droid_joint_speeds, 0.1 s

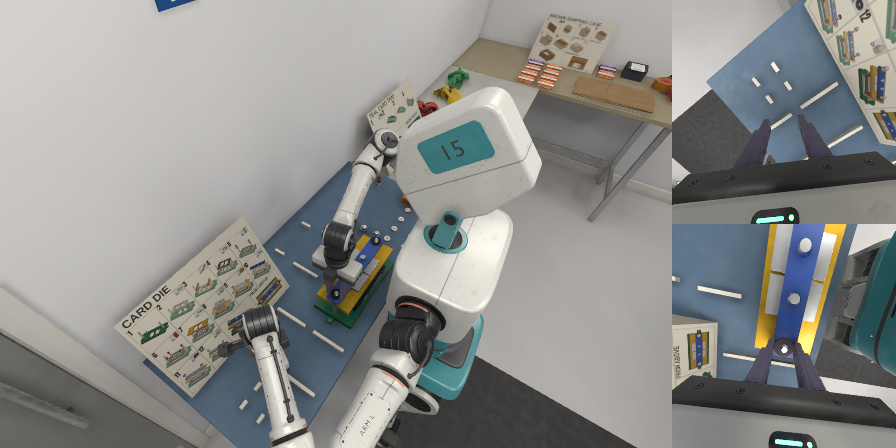R joints 117 -9 -98 95 -64 76 10, 290 121 1007, 0 0 -100, -100 0 0, 35. L joints 136 90 -123 128 98 -101 98, 312 385 1002, 0 0 -100, 87 -50 0, 50. Torso joints 372. Base. Camera 39 569 1896, 33 -57 -75, -86 -51 2

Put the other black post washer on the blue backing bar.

[0.00, 0.00, 0.00, 0.00, 0.00, 0.00, 0.00, 0.61, 0.00, 0.00, 0.00, 0.00, 0.00, 0.00, 0.00, 0.61, 0.000, 0.000, 0.000, 0.00]
